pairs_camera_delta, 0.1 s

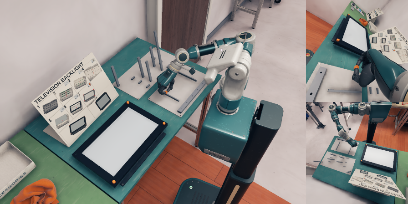R 68 -49 1490, -5 69 72, -77 43 -46, 3, tips 18 33 106, 18 58 108, 7 44 67, -10 41 59, -22 41 53. Base. Camera 1205, -1 -65 -76

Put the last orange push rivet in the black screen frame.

position x=-46 y=+26 z=-21 rotation rx=-0.1 ry=+0.3 rz=+0.4 grip=-3 thumb thumb_x=+0 thumb_y=+0 thumb_z=-1 index index_x=+1 index_y=-3 index_z=-1 middle middle_x=+0 middle_y=+0 middle_z=+0 ring ring_x=+0 ring_y=+0 ring_z=+1 little little_x=+1 little_y=-1 little_z=+1 | base forward=+0 left=+0 turn_left=+0.0
